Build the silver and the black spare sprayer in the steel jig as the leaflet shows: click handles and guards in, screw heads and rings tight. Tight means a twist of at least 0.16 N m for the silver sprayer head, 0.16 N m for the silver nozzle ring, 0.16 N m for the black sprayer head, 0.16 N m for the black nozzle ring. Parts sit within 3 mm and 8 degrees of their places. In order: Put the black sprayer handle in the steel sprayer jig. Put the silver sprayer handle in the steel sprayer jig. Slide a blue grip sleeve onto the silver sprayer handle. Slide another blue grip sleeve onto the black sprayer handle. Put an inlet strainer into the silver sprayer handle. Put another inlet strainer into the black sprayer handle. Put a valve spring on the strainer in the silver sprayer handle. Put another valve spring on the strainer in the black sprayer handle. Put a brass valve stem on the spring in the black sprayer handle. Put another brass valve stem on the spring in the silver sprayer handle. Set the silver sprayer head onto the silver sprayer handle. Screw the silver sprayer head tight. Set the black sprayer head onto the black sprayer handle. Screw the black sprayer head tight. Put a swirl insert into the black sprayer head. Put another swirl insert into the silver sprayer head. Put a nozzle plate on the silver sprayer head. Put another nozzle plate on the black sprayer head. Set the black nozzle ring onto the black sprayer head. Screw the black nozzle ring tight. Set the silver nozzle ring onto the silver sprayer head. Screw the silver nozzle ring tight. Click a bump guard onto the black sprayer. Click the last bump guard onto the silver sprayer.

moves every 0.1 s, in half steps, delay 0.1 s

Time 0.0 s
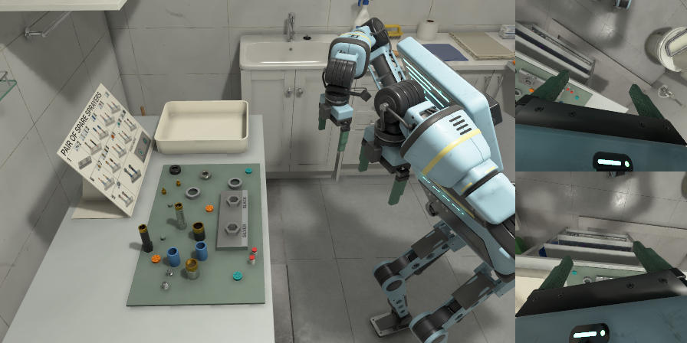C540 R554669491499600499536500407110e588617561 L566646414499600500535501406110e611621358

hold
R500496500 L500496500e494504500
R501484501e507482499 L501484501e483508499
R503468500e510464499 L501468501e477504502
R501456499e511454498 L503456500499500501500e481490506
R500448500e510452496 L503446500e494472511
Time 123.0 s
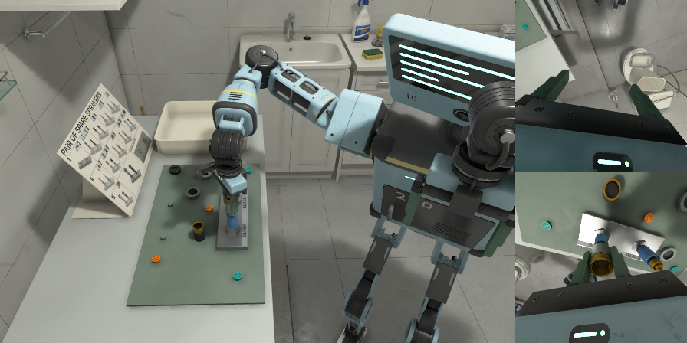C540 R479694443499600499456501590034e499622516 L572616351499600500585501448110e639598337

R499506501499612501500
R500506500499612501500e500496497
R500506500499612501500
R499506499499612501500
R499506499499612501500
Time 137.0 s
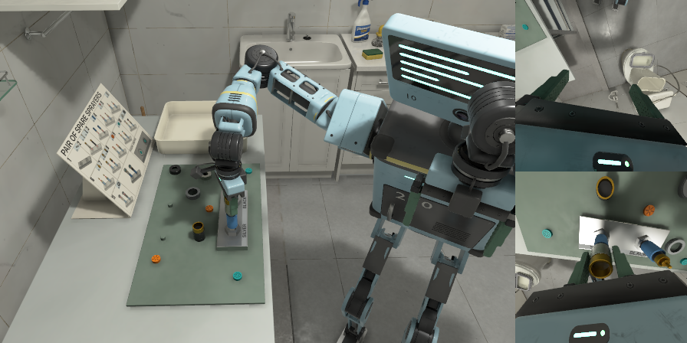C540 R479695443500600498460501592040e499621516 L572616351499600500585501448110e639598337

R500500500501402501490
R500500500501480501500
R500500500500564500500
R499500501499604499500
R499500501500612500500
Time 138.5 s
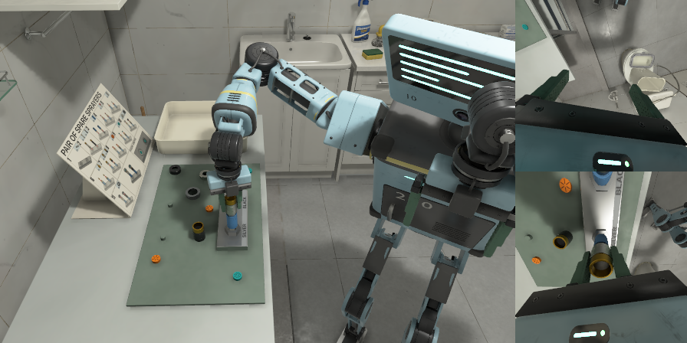C540 R480695443500600499596500528034e499619515 L572617351499600500585501448110e639598337

R497500500500612503500
R497500500500612503500e501494499
R497500500500612503500
R497500500500612503500
R497500500500612503500
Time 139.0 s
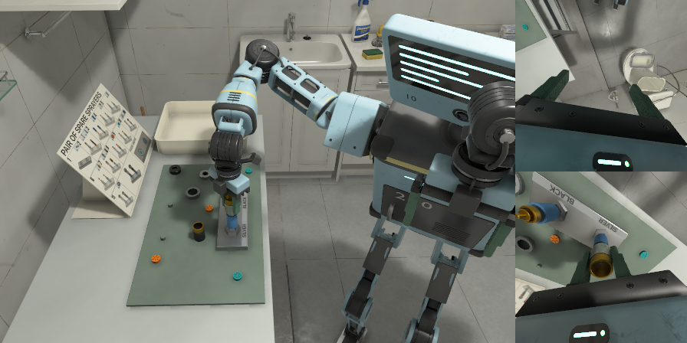C540 R480696443500600499565499424034e500617514 L572616351499600500585501448110e639598337

R497500500500612503500
R497500500500612503500
R497500500500604503500
R497500500500566503500
hold
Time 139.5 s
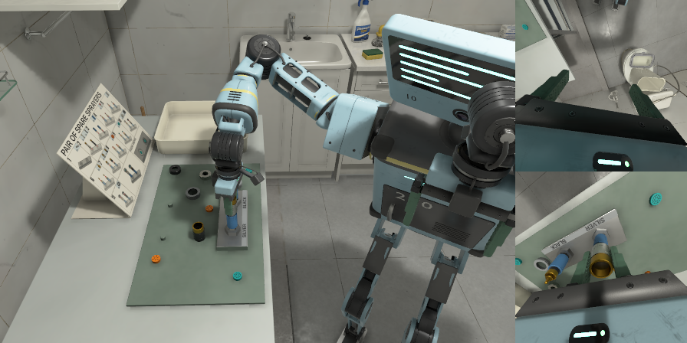C540 R480696443500600498473498404034e500613512 L572616351499600500585501448110e639598337

hold
hold
R497500500500454500510e497512506
R497500500500406500506
R499500501501388501500
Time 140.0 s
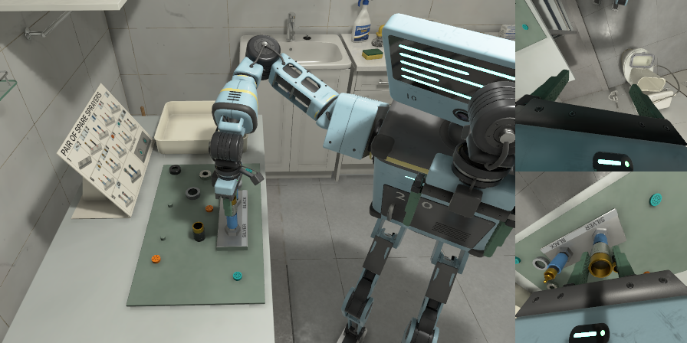C540 R479695443500600498490498400043e500613513 L572616351499600500585501448110e639598337

R501502501501388501500
R501500499501388499500
R500500500501388499500
R499500501500388500500
R500500500500388500500e500514506
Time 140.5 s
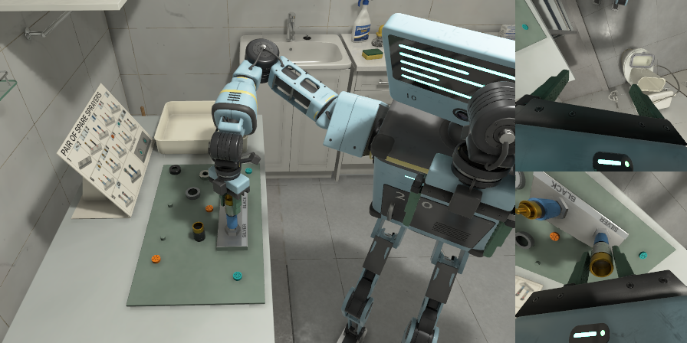C540 R479696443500600498581499442040e499616514 L572617351499600500585501448110e639598337

R501500499501388501500
R500500500501388501500
R500500500501388499500
R500500500501388499500
R500500500500388500500
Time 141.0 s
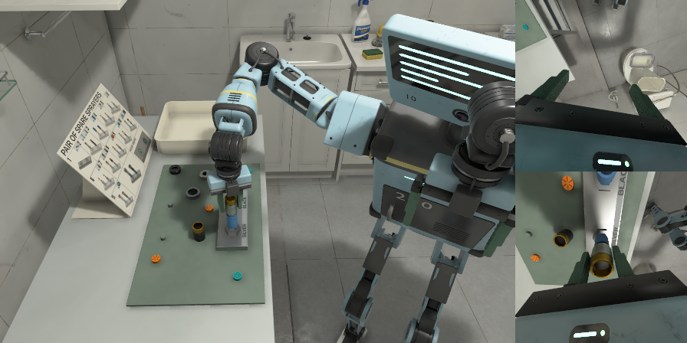C540 R479696443500600499591501541040e499619515 L572616351499600500585501448110e639598337

R500500500500388500500
R500500500501388501500
R500500500501388501500e498512504
R500500500501388499500
R500500500501388499500
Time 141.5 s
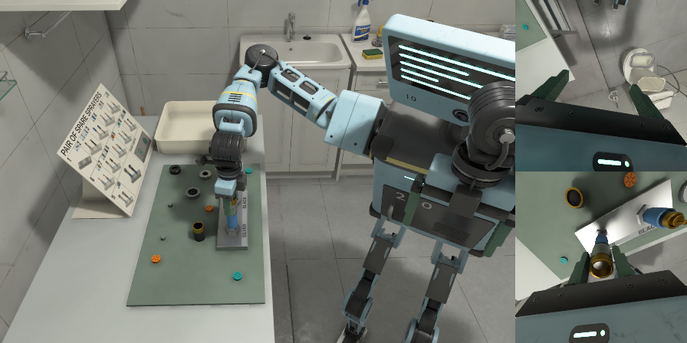C540 R479695443499600498511502599040e499621516 L572616351499600500585501448110e639598337

R500502500500388500500
R500500500500388500500
R500500500500388500500
R500500500500404500490
R500500500500480500500e499506501
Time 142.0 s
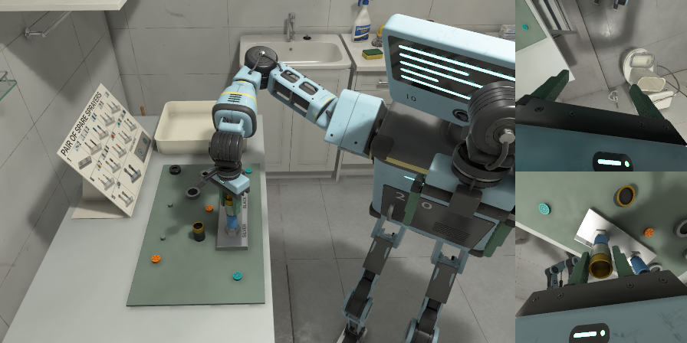C540 R479696443499600498421501561040e499622516 L572617351499600500585501448110e639598337

R500500500500564500500
R499500501500604500500
R499500501500612500500
R499500501500614500495
R500500500500612500500
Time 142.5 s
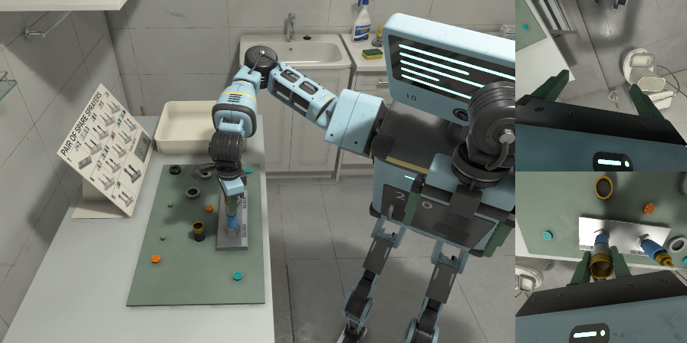C540 R479696443500600498473501596034e499622516 L572617351499600500585501448110e639598337

R500500500499612501500e501496499
R500500500499612501500
R500500500499612501500
R500500500499612501500
R499500499499612501500e501496499
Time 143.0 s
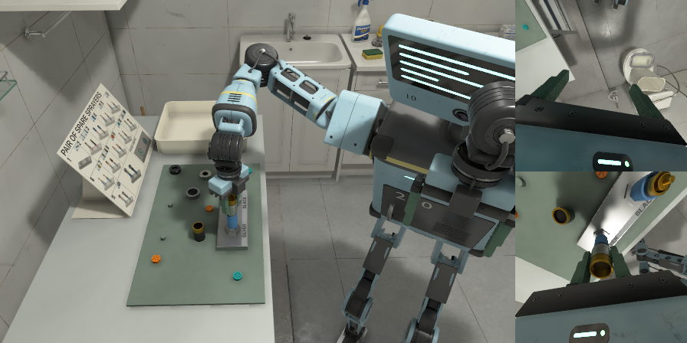C540 R479696443500600499570501571034e499620515 L572616351499600500585501448110e639598337

R499500499499612501500
R499500499499612501500
R499500499499612501500
R499500499500610503500
R497500497500612503500e500494500
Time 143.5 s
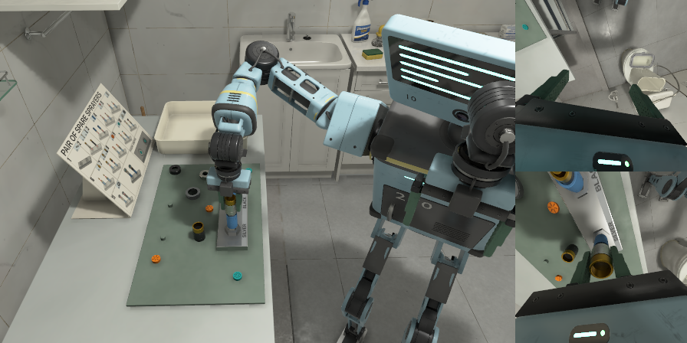C540 R480696443501600499597499476034e499618514 L572616351499600500585501448110e639598337

R496500498500612503500
R496500498500612503500
R496500498500612503500
R496500498500612503500
R494500500500612503500
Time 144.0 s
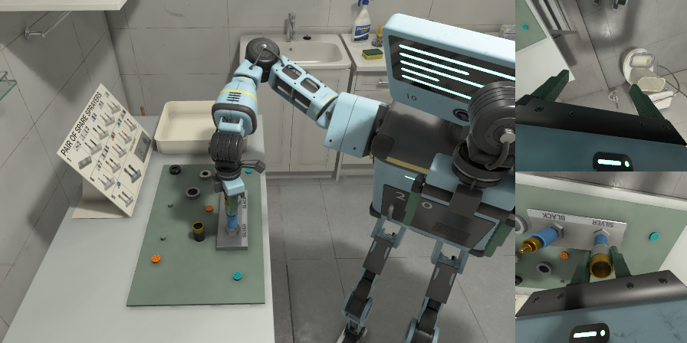C540 R480696443501600498528498404034e500615513 L572616351499600500585501448110e639598337

R494500500500604503500e502492496
R496500501500566503500
R496500501500524503500
hold
hold
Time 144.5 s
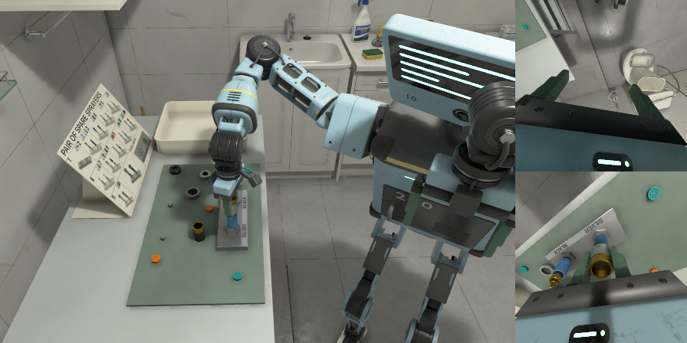C540 R480696443501600498469498405034e500613513 L572616351499600500585501448110e639598337

R496500501503454503510
R496500501503408503506
R499500501501388501500
R500500500500388500500
R501500499500388500500
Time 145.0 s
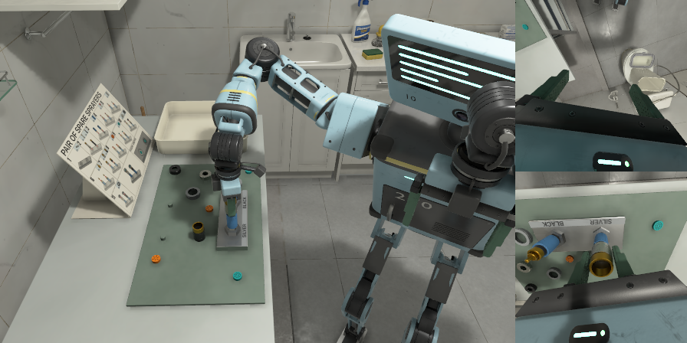C540 R479696443499600499532499405040e500615513 L572617351499600500585501448110e639598337

R500500500500388500500
R500500500503388500500
R500500500503388500500e496516504
R500500500500388500500
R500500500500388500500
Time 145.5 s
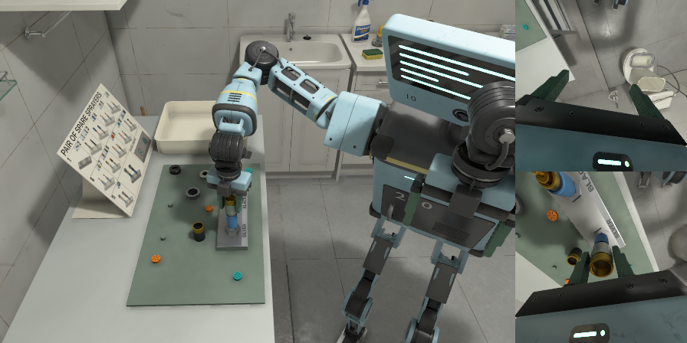C540 R479696443499600499598500479040e499618514 L572616351499600500585501448110e639598337

R500500500500388500500
R500502500501388499500
R500500500503388500500
R500500500501388501500
R500500500500388500500e500512506
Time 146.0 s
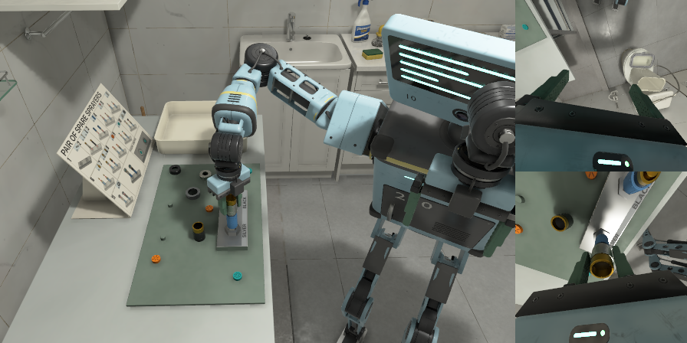C540 R479696443499600499567501574040e499620515 L572617351499600500585501448110e639598337

R500500500501388499500
R500500500500388500500
R500500500500388500500
R500500500500388500500
R500500500500390500500
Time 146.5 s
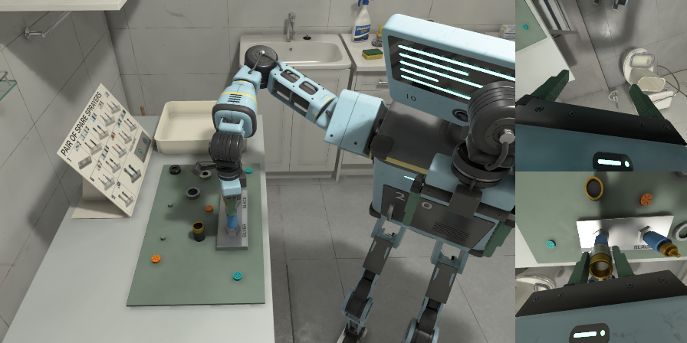C540 R479696443499600498480501598040e499622516 L572616351499600500585501448110e639598337

R500500500500390500500
R500500500501404499490
R500500500500478500500e499508501
R499500501501560501500
R499500501500600500500
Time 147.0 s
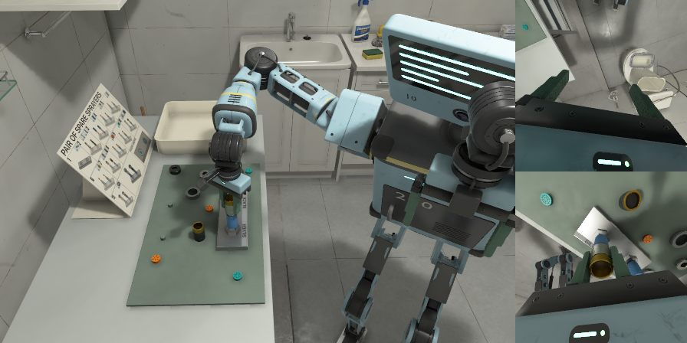C540 R479696442499600498422501562034e499623516 L572616351499600500585501448110e639598337

R499500501500610500495
R499500501500610500500
R499500501499608501500
R500500500499608501500
R500500500500608500500e500500500
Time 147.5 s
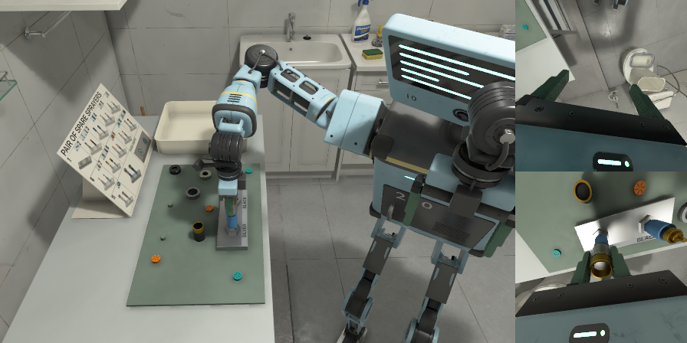C540 R479696443500600498510502599034e499621516 L572617351499600500585501448110e639598337

R500500500499610501500
R500500500499608501500
R499500499499608501500
R499500499499608501500
R499500499499610501500
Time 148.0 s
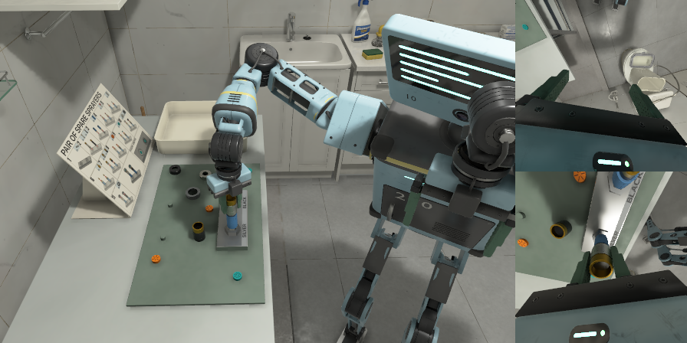C540 R480696443500600499585501553034e499620515 L572616351499600500585501448110e639598337

R499500499499608501500e500496497
R499500499500608503500
R497500500500608503500
R497500500500608503500
R497500500500606503500
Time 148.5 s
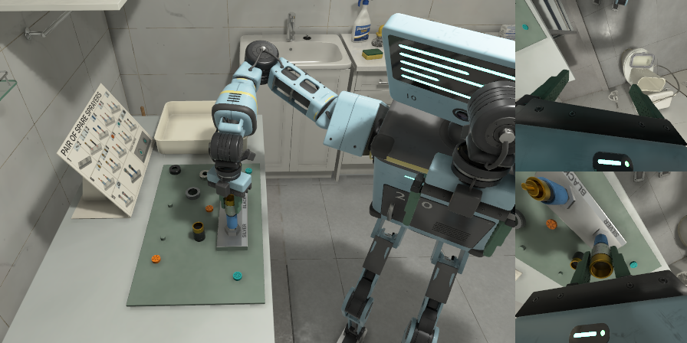C540 R480696443500600499585499448034e499618514 L572616351499600500585501448110e639598337

R496500498500594503500
R496500498500580503500
R497500500500560503500e501500501
R500500500500544500500
R501500501500526500500
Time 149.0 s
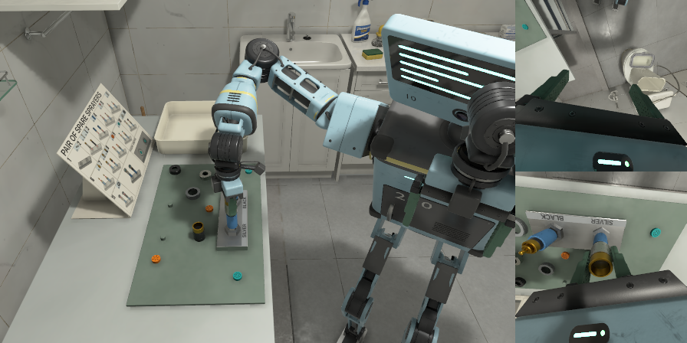C540 R479696442500600498534498406035e500616514 L572617351499600500585501448110e639598337

hold
hold
R501500501500516500500
R501500501500528500500
R500500500500522500500
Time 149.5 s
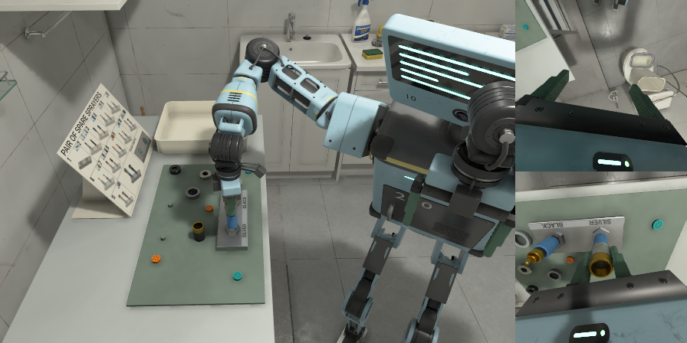C540 R479696443499600498517498401034e500615514 L572616351499600500585501448110e639598337

hold
hold
R499500501500504500522
hold
hold
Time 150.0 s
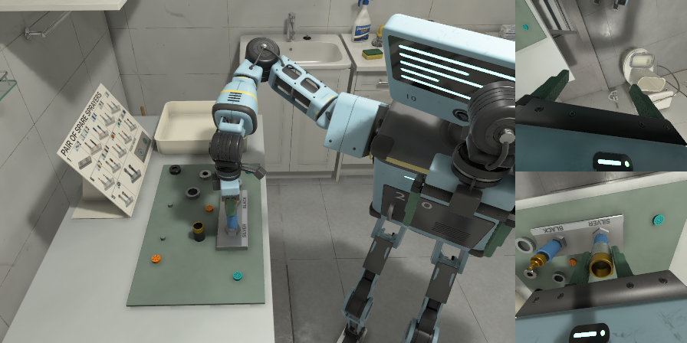C540 R479696443500600498512498401038e500615514 L572617351499600500585501448110e639598337

hold
hold
hold
R499494499500494500500
R493488498500488500500
R480490496500480500500
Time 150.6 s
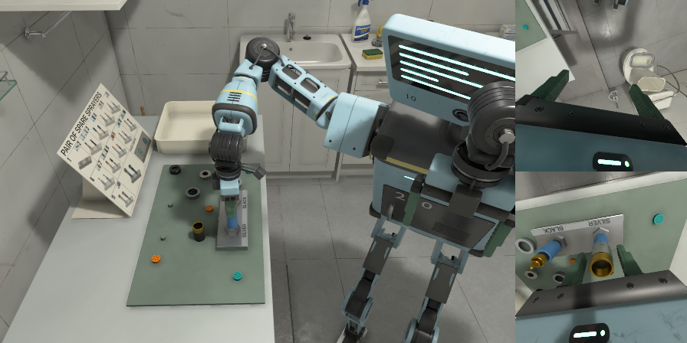C540 R479696443500600498512498401056e500615514 L572617351499600500585501448110e639598337

R469496496500472500500
R461504495500466500500
R456510497500462500500
R456516497500460500500
R458518495500462500500
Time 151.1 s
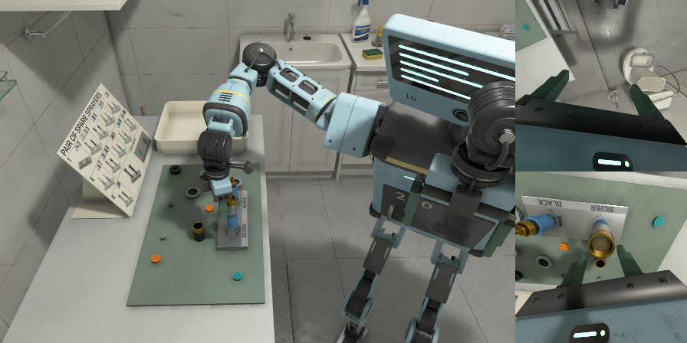C540 R471695442500600498538498408056e497619512 L572617351499600500585501448110e639598337

R459520494501462501500
R461524495501462501500
R462528497500460500500
R465528497500462500500
R470528497500466500500
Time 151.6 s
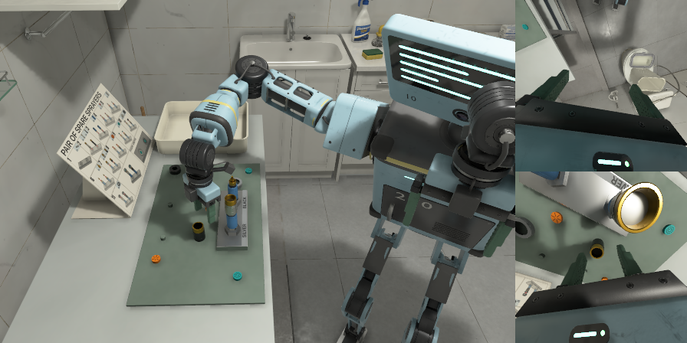C540 R461700440500600498566499425056e492627509 L572617351499600500585501448110e639598337

R479528498500470500500
R487524498500476500500
R492516500500484500500
R497510500
hold
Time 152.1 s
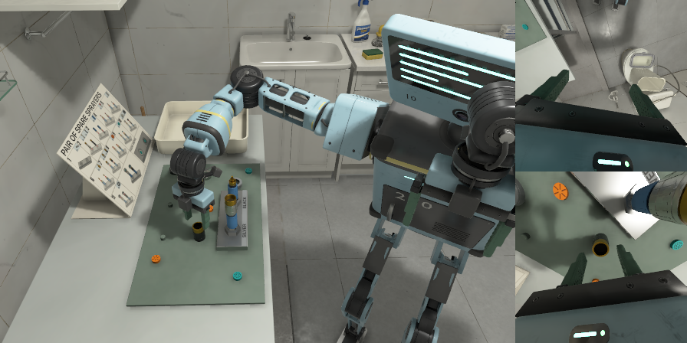C540 R454708440500600498585498447056e490633507 L572616351499600500585501448110e639598337

hold
R500498500
hold
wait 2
R500516500500498500500
R500534500501496501500
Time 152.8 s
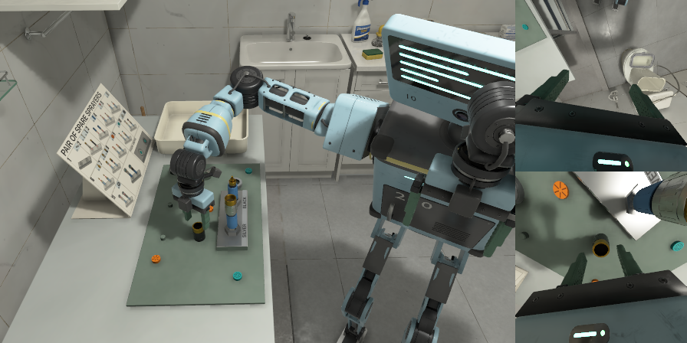C540 R454708440500600498585499447056e490633507 L572616351499600500585501448110e639598337

R501548501
R499554501500498500500
R500546500
R500530500
R501514501
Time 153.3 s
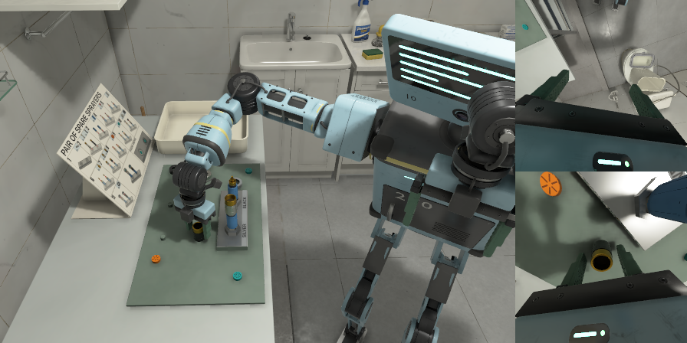C540 R454719440500600498586499449056e488638505 L572617351499600500585501448110e639598337

hold
hold
R500500500500500500474
hold
hold
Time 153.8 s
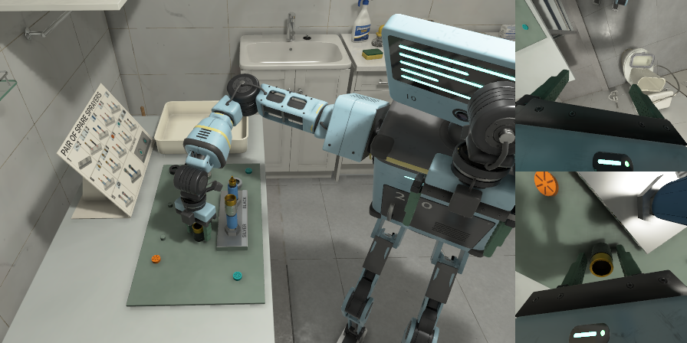C540 R454721440500600498586499449047e488639505 L572616351499600500585501448110e639598337

hold
hold
hold
R500500500500500500495
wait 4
R500490500500496500500
R500478500500490500500
R500468500500486500500
R501462501500484500500
